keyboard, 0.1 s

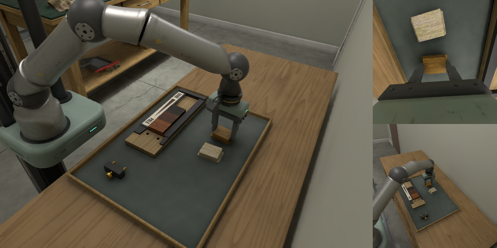R 132 545 600, 0 100 0, -83 0 56, 55. Camera 578, 2 65 76, 100 -3 0

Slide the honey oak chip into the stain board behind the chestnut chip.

> a8 r11 s2 x10
